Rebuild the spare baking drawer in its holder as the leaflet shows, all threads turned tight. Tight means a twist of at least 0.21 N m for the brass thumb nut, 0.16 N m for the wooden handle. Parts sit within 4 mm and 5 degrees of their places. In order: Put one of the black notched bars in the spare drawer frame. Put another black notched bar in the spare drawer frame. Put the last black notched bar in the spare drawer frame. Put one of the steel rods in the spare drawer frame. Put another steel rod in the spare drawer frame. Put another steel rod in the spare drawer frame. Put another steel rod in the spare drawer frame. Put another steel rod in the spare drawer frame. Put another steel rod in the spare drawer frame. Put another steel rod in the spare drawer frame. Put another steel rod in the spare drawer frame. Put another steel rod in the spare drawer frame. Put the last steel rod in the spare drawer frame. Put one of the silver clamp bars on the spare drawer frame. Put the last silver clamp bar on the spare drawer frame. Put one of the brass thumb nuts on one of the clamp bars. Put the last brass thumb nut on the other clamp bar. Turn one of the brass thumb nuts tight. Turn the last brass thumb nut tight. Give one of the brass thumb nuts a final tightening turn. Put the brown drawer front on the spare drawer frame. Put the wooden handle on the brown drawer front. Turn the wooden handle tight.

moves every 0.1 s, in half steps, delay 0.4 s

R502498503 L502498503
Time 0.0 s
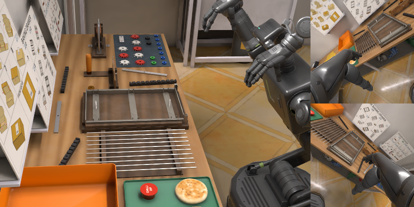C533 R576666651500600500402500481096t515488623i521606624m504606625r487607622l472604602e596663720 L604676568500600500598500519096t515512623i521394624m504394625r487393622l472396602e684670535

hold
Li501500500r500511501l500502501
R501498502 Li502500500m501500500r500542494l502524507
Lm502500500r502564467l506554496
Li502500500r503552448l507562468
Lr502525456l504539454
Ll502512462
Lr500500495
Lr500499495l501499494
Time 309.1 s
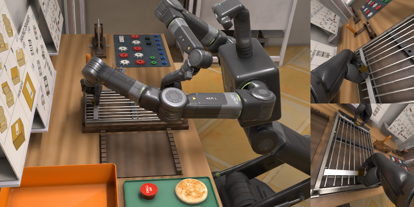C533 R529730616500600500404500530013t514527624i516566626m507544567r491540560l479539554e525658677 L455730607499600500528500404013t518473624i515434625m507457566r491460558l478460553e527696553

R502498503499408498500m500500501r500500501l500500501e501552603 L502498503503406500500t500502500m500500503r500500502l500500502e505450506
R502498503499408498500i499501500m500500504r500500502l500500502 L502498503502406499500t500501500m500500505r500500504l501501504
R501498502497404500500i499501500m500500505l501499502 L502496503500404500500t499500500m500500505r500500504l501501504
R500498500497406500500i499502500m500500505r500500502l501499503 L501498502500406500500m500500504r499500504l500500503
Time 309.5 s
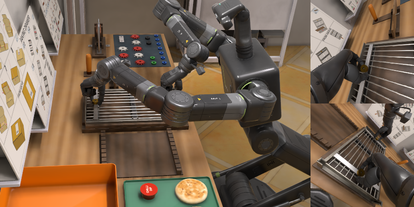C533 R529730616500600501405500468017t515524624i516569626m507544567r491540560l479539554e524663693 L454729607500600499578499438017t516476624i515431626m507457567r491460559l478460554e531692541

R500498500499410498500m499500502r499500502 L502498499500408500500t499500500l500500502
R502498499499410498500m499500502l500500502 L502498499500410500500m500500502r500500502e488482585
R502498499499410498500r500500502e482574504 L503496500500410500500
R502498499497426500500r500500502l500500501 L503496500500424500500r500500501
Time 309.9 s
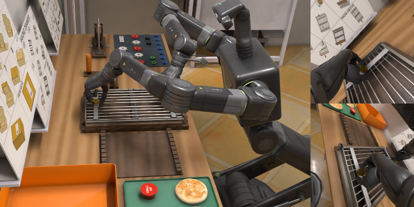C533 R529730617500600501446501416019t514523624i515570625m507544571r491540562l479539556e524674712 L454729607500600500600500500020t516477624i515428625m507457572r491460563l479461558e531682545

R502498499497458500500r500500502l500500501 L504498499499458498500
L506498498499486498500
R505498496l500501501 L506498498500498500500
hold
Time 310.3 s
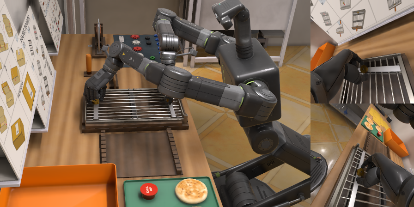C533 R529730617500600501506501400020t514523624i515572625m506543574r490540564l479538558e523686718 L454729607499600500580501560020t515477624i515428625m507457574r490460565l479461559e529678561

hold
hold
hold
hold
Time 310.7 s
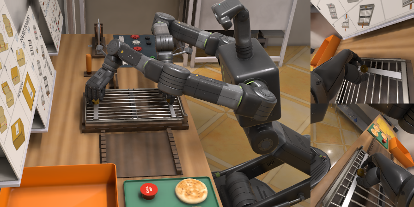C533 R529730617500600500518500402020t514523624i515572626m506543574r490540566l479539559e522691717 L455729607499600500572501569020t515477624i515428625m507457574r490460566l479461559e528679567

hold
hold
R500498497 L502496496
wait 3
R504498499501500502500t501504500i500495500 L502500499500502500500t500496500i500505500
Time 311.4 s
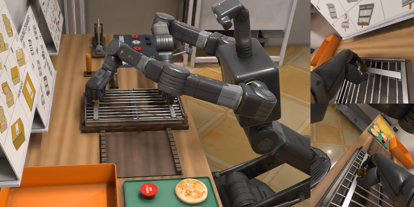C533 R529730617500600500518500402020t514523624i515572626m506543574r490540566l479539560e522691717 L455730608500600500573500569020t515477624i515428625m507457574r490460566l479461559e528679567

R504498499503502500500t501505500 L500500497502504499500
R504498499503504500500i500494500 L502500496502504499500t500496500i500505500
R502498499501508502500t500504500i500494500 L503498498500506500500t500496500i500505500
R502498499498518501500t500499500i500494500 L503498500500518500500i500505500
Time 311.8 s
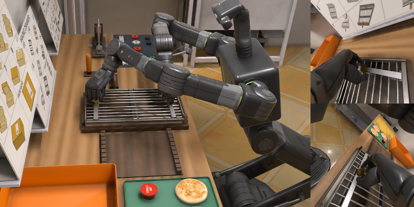C533 R529730616500600500518500402020t514523624i515572626m506543574r490540566l479539560e521691717 L454729607500600500573500569020t515477624i515429625m507457574r490460566l479461559e528679567

R502498499500530500500t501506498i501493498 L503498500500532500500t500501500i500503500
R502498499500538500500t502520494i503480493m500500498r500501498l500500498 L502498499500538500500t501489497i502514496m500500499r500500499l500500499
R503498500500538500500t503531488i505470486m500500497r500500497l501500497 L502498499501538502500t502475491i504526489m500500497r500500497l500500498
R503498500498538501500t502523492i503477491 L503498500501538502500t504465485i507535483l501500497
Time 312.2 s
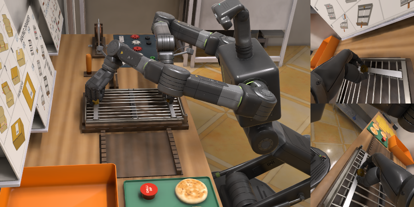C533 R529730616500600501513501401014t515527625i515566626m506543574r490540566l479539560e522690716 L454730607500600500576500565013t515473624i515434626m507457574r490460566l479461559e528679566

R503498500501538502500t503515496i502485495m500500497r500500497l501501497e505472494 L503496500500538500500t503466485m500500497r500500497
R502496499501538502500t504516495i501484494m500500497r500500497 L503496500500538500500t503465485m500500497r500500497l501499497
R502496499500538500500t504518495i503482494m500500497l500500498 L503496500503538500500m500500497
R503498500500538500500t504520494i503480493m500500497r500500497l500500498 L503496500503538500500m500500497r500500497l500500498e505506468
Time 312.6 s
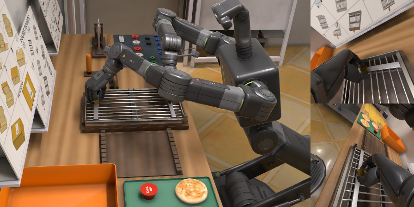C533 R529730616500600500487500401010t514529624i517564625m506544572r490540563l479539557e523686718 L454730607500600500590500543010t516472624i515437625m507457572r490460564l479461558e529679558

R503498500501538502500m500500497l500500498 L503496500500538500500m500500497r500499497l500500498
R503498500501538502500m500500497r500501497l500501498 L504496499500538500500
R503496500500538500500m500500497l500501498e497476477 L504496499500538500500m500500497r500499498l500499498
R503498500500538500500 L502496499500538500500
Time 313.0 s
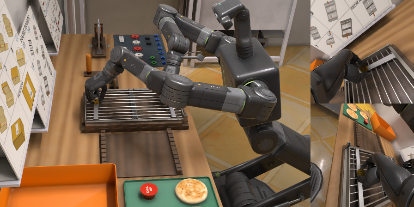C533 R529730616500600500460500408010t514529624i515564625m506544568r490540560l479540555e524681717 L454730607500600500599500517009t515471624i515437625m507457569r490460561l479460555e530681551

R503498500500538500500m500501498r500501499 L503496500500538500500
R503498500500538500500 L504496499501538502500m500499498r500499499l500499499
R503498500501538502500 L502496499501538502500
R503496500501538502500t505520494r499501499l500501499e497472464 L502496499500536500500
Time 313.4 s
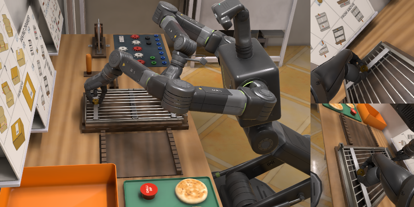C533 R529730616500600501437501422010t514529624i516564625m506544565r490541557l478541552e523676712 L454730607500600500599500489009t515471624i515437625m507457566r490459558l479460552e531682545

R503498500500538500500 L503496500500536500500r499499499
R503498500500538500500t505522493i503478492r499501499 L504496499500538500500e498516497
R503498500500538500500 L504496499502538499500
R503496500501538502500r500501500 L503496500500538500500
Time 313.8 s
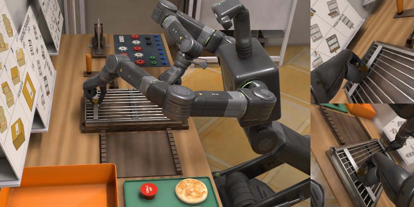C533 R529730616500600501418500442010t514529624i516564625m506545563r490542557l478541552e522672705 L454730607500600500593500462010t515471624i515437625m507456563r490458557l478459551e532686541

R503496500501538502500 L503496500500538500500
R503498500500538500500t505525491i505475490 L504496499500538500500
R503498500500538500500t505526490i505473489 L504496499500538500500
R503498500501538502500t506530488i504470486e504482459 L504496499500540500500
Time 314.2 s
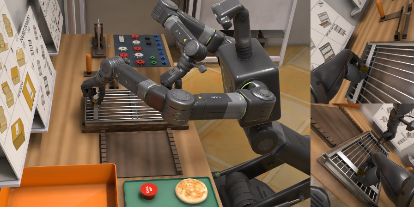C533 R529730616500600500406500467010t514529624i515564625m506545563r490542556l478542551e522667697 L454730607500600500579500439010t515471624i515436625m507456563r490458556l478459551e532689540

R503498498501538502500t507533485i502467483 L503496500500540500500
R504496499500538500500i504467484 L503496500500538500500
R503498500500538500500t510533485 L504498499500538500500
R504498502500538500500t511532486i505468485e513478467 L503496498500538500500
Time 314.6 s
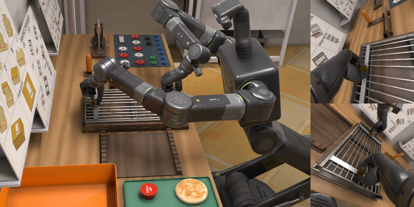C533 R529730617500600500400500494010t514530624i519564625m506545563r490543556l478542551e522664689 L454730607500600500560500420010t515471624i515436625m507456563r490458556l478459551e530694542

R504496502500536500500e522466470 L503496498498534501500
R504496502500524500500 L504496499498522501500
hold
L504496499500502500500
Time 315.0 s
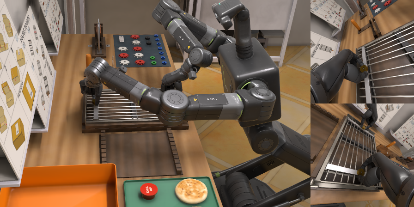C533 R529730616500600501402499521009t512530623i516564625m506545563r490543556l478542551e523661680 L454730607500600501535501406010t515471624i515436625m507456563r490458556l478459551e528696548

hold
Rt508525491i504475490
Rt503509498i501491498
Rt499499500i499500500
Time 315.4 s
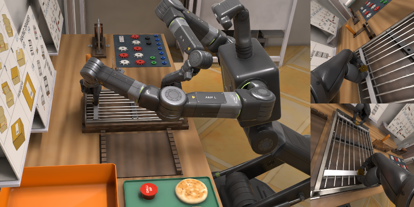C533 R529730616500600501406499535009t513530624i516564625m506545563r490543556l478542551e526657676 L454730607500600501522501402010t516471624i515436625m507456563r490458556l478459551e527696554

Rt497499500i494501500
Rt499498500i499502500
Rt500498499i499502499
R503498500t501494499i499505499m500500502r500499501l500499501
Rt501495500i497506499m500499506r500500503
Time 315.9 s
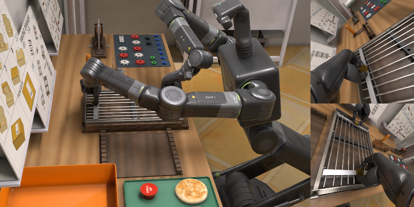C533 R529730617500600501406499535011t514529624i519565626m506545563r490543556l478542551e526657676 L454730607500600501522500402010t515471624i515436625m507456563r490458556l478459551e527696554

Ri498504500m500500506r500499504l501498505
Rt501499501i499501500m500500506r500497504l501499503
Rm500500505r500498506l501499506
Rm500500502
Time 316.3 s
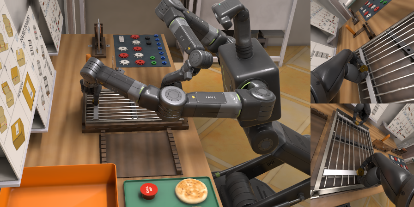C533 R529730616500600501406500535016t513526623i517568625m506545563r490543556l478542551e526657676 L454730607500600501522501402010t515471624i515436625m507456563r490458556l478459551e527696554

Rt501500500m500500502r500500504l500499504
Rm500500502
hold
Rr500500501
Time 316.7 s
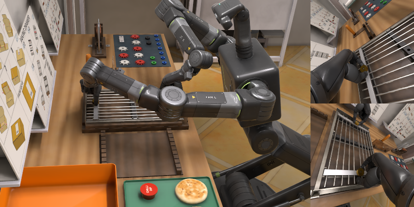C533 R529730616500600501406500535021t514522624i515572625m506544571r490540561l478540555e526657676 L454730607500600501522501402010t515471624i515436625m507456563r490458556l478459551e527696554

Rm500500501
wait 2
Lt501482495i503519494
Lt500499500i500501500
Lt500501500i500499500
L502498499t500501500i500499500
Lt500502499i500499499
Lt500503500i500499500
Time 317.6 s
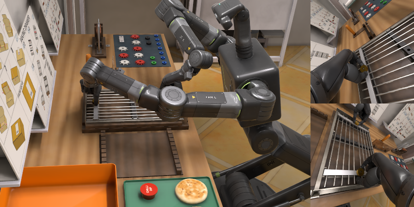C533 R529730616500600501406500535021t515522624i515572625m506544574r490540566l478539559e526657676 L454730607500600501522501402010t515471624i515436626m507456563r490458556l478459551e527696554

Lt500506500i500495499m500501504r500500503l500501502
Li500495500m500500506r500501504l501502505
Lt500503501i500497500m499500506r501503504l500501504
Lt500501500m499500506r500501505
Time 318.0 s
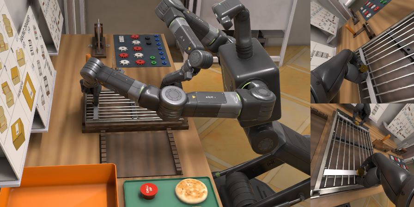C533 R529730616500600501406500535021t515522624i515572625m506544574r490540566l478539559e526657676 L454730607500600500522500402014t515473624i515433626m507456563r490458556l478459551e527696554

L504496502m499501505l500500502
R500496500 L504494502m500500502r500500504
R500496500499482498500 L503494500497482500500m500500502r500500502
R500498500499452498500 L503496500497450500500r500500502l501500502e514492446
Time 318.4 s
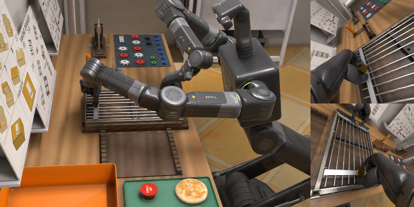C533 R529730616500600501406500535021t515522624i515572625m506544574r490540566l478539559e526657676 L454730607500600500522500402021t515478624i515428625m506456569r490460560l478460555e527696554

R501498502500430500500 L503498500498424501500m500500502r500500502
R504498502498420501500e493524582 L504496502501414502500
R504498502498414501500 L504496502501408502500l500500501
R501498502498414501500 L502498503501406502500l500501501
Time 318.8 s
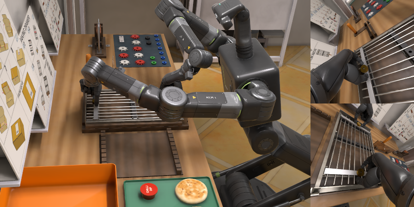C533 R529730616501600500403500526021t515522624i515572625m506544574r490540566l478539559e526657677 L454729607501600499531499405021t515478624i515428626m506457573r490460564l478460557e527695553

R501498502500414500500e501548596 L501498502501408502500e506450511
R501498502500412500500 L501498502502406499500
R501496502499418498500 L503496500500404500500
R500498500497446500500 L501496502500402500500e490468571
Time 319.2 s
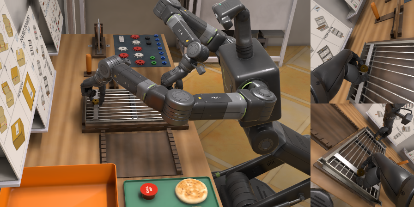C533 R529730616500600500405500468021t515522624i515572625m506544574r490540566l478539559e524662693 L455729607500600499581499441021t515478624i515428626m506457574r490460566l479460559e531690541

R500498500 L501496502500402500500
R502498499500496500500 L502496499500400500500
L504498499500408500500
R502498499 L503498500500440500500
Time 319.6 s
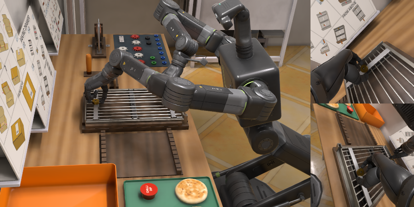C533 R529730616500600500439500421021t515522624i515572625m506544574r490540566l478539559e524672711 L455730607500600499600500505021t515478624i515428626m506457574r490460566l478461560e531681546

hold
L504500499499496498500
hold
hold
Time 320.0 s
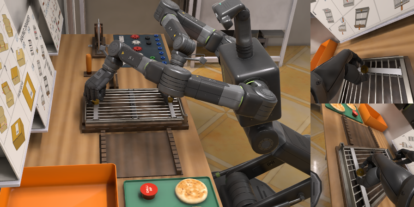C533 R529730616500600500443500418021t515522624i515572625m506544574r490540566l478539559e525674713 L454729607500600500576500565021t515478624i515428626m506457574r490460566l478461560e529678563

hold
R502500499500502500500t500504500i500497500 L503498498500502500500t500496501i500506500
R503500498500504500500 L503500498501504502500
R503500498500504500500t500504500i500497500 L502500499503504500500t500496500i500506500
R503498498500506500500t500504500i500497500 L502498499502506499500t500494500i500506500e500498497
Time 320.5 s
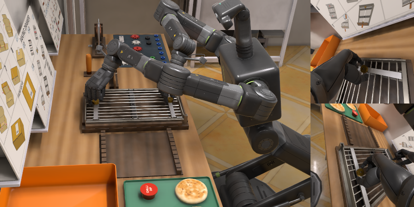C533 R529730616500600500442500418021t515522624i515572625m506544574r490540566l478539559e525674713 L454729607500600499573500568021t515478624i515428626m506457574r490460566l478461560e528679567

R503498500500512500500i500497500 L502498499500512500500t500494500i500502500e503494490
R503498500500518500500t500499500i500496500 L503496498500518500500t500499499i500504499
R502498499501520502500t500498500i499499500 L503496498500520500500t501486496i502516495m500500499r500500498l500499499
R502498496501520502500t501512497i501488497m500500499r500500499l501500499e500480480 L503498498500520500500t502473490i505529488m500500497r500500497l501500497
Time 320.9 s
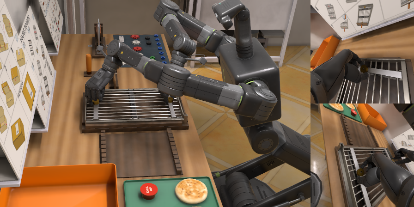C533 R529730616500600500440500420016t515526624i516569625m506544574r490540566l478539559e524674713 L454730607500600500575500567015t515474625i515433626m506457574r490460566l478461560e528679566

R503498498500520500500t502526492i503477492m500500497r500500497l501500497 L503498500500522500500t504464485i507536483l501499497
R503498500500520500500t503533487i505471487 L503496500501522502500m500500497r500500497
R502498499500522500500i505471487m500500497r500500497 L503496500501522502500m500500497r500500497l501499498
R502498499501522502500t504532487i505470487m500500497r500500497l501501497 L502496499500522500500m500500497l500500498
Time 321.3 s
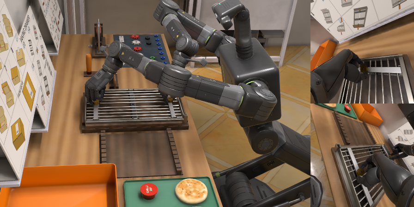C533 R529730616500600500431500428015t515526624i515567625m506544574r490540566l478539559e524672711 L454730607500600500582500557012t515472624i515435626m506457574r490460565l478461559e529678563

R502496499500520500500t505534485i505468485m500500497 L502496499500520500500m500500497r500500497l500500498
R503498498500520500500m500500497r500500497 L503496498500520500500m500500497l500500498
R502498499500520500500m500500497r500501497l500500498 L502496499501522502500m500500497r500499497l500499498e504498482
R500496500501520502500t508534485m500500497l500500498 L503496500500522500500
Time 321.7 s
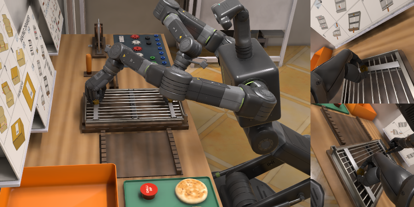C533 R529730617500600500420500439010t514530624i517565625m506544571r490540563l479539556e524669707 L454730607500600500590500543009t516471624i515436625m506457570r490460562l479460556e529678558

R501496502500520500500 L503496500500520500500t500466485m500500497r500499498l500499498
R503498500500522500500i506470486m500500497r500501498l500501498 L503496500500520500500
R503498500500522500500 L503496500501522502500t499467485m500499498r500499498
R503498500501520502500 L503496500501522502500
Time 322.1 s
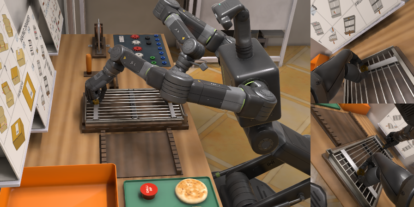C533 R529730616500600500413500451009t511530624i515564624m506544567r490540559l479540553e524666702 L454730607500600500596500529009t519471624i515437625m506457566r490460559l479459553e530678554

R503498500501516502500t512534485m500501499r499501499l500501499 L503496500500516500500
R501498502500512500500 L503496500500510500500t498467485r499499499l500499499
R501498502500508500500 L501496502500508500500
R501498502500508500500t514534485i506470487r500501499 L503496500500508500500
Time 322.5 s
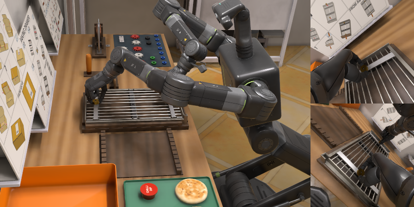C533 R529730616500600500406500465009t509530623i515564624m506544564r490541557l479541551e524664697 L454730607500600500599500514009t519470624i515436625m506456563r490459557l478459552e531679550

R501498502502508499500 L502496499500508500500
R503496500500508500500 L502496499500506500500
R503498500500508500500 L502496499500506500500
R503498500500506500500 L503496500500508500500
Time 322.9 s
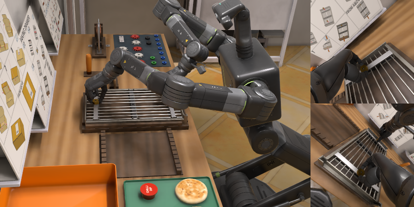C533 R529730616500600500404500472009t509530623i515564624m506545563r490542556l478542551e524663695 L454730607500600500600500507009t518470624i515436625m506456563r490458556l478458551e531680548

R503498500500508500500t513535484 L503496500500508500500t497467486i507535483m500499500r500499500
R503498500500508500500 L502496499500508500500
R503498500500508500500 L502496499500508500500
R502498499500508500500 L502496499500508500500
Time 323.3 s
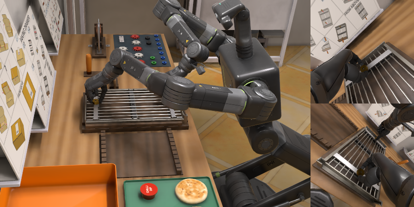C533 R529730616500600500403500477009t511530624i515564624m506545563r490543556l478542550e524662693 L454730607500600500600500502009t518470624i515436625m506456563r490458556l478458551e531680547

R502498499500508500500 L503496500501506502500
R502498499500508500500 L503496500501506502500
R503498500500508500500t514535484i506471487 L502496499500508500500
R503498500500508500500 L502496499500508500500
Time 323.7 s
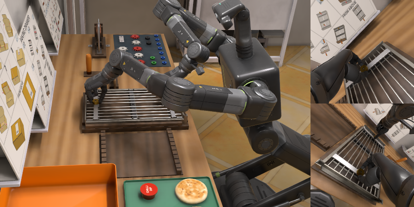C533 R529730616500600500402500481009t512530624i515564625m506545563r490543556l478542550e524662692 L454730607500600500600500496010t517470624i515436625m507455563r490457556l478458551e531681546

R502498499500508500500 L502496499500508500500
R502498499500508500500e506492488 L503496500500508500500
R502498499501508502500e503494488 L503496500500508500500
R502498499500510500500e501496492 L502496499500508500500
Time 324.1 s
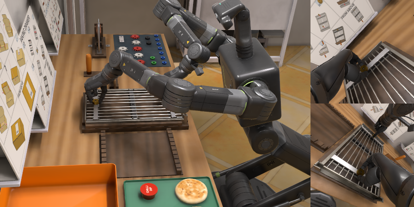C533 R529730616500600500401500486009t513530624i515564624m506545563r490543556l478542550e524661690 L454730607500600500600500491010t517471624i515436625m507455563r490457556l478458551e532682545

R502498499500508500500 L502496499500508500500
R502498499500508500500 L502496499500508500500t498467485e500498500
R502498499500508500500 L502496499500508500500
R503498500500508500500 L502496499500508500500
